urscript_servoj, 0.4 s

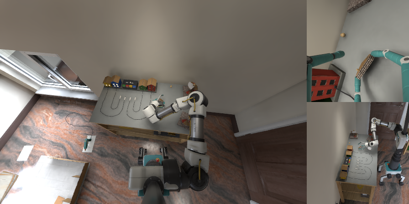R joints 112 14 -133 120 47 -93 -34, 653 -91 52, 70 -42 -58, -50 29 -82, 74, tips 0 -43 200, 37 21 199, -38 21 200. Torso joints 261. Base. Camera 144 -3 965, 46 -1 -89, -2 -100 0
servoj([1.9525, 0.2443, -2.3145, 2.0920, 0.8241, -1.6254, -0.5931])
rq_move(148)
set_thumb([0.000, -0.043, 0.200])
set_index([0.037, 0.021, 0.199])
set_middle([-0.038, 0.021, 0.200])
set_torso([0.261])
set_base([0.000, 0.000, 0.0000])

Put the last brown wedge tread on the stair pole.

servoj([1.9414, 0.4632, -2.0384, 1.8502, 1.4337, -1.2636, -1.2155])
rq_move(170)
set_index([0.026, 0.021, 0.198])
set_middle([-0.026, 0.020, 0.198])
set_base([0.000, 0.000, 0.0003])
